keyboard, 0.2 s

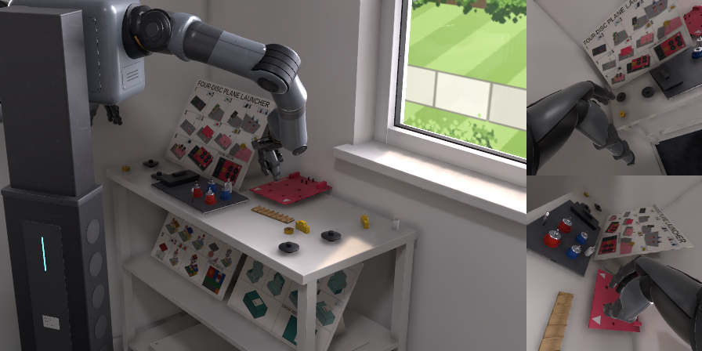R 29 747 2070, 15 98 13, -40 -6 92, 30, tips 16 23 123, 26 70 125, 6 70 124, -13 40 67. L -494 655 2254, 0 100 -1, -63 0 -77, 96, tips 17 13 122, 29 -106 123, 6 -107 125, -18 -107 121. Base. Camera 849, 0 34 94, 100 0 0

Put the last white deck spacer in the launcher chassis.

R> d30 s18 i4 e13
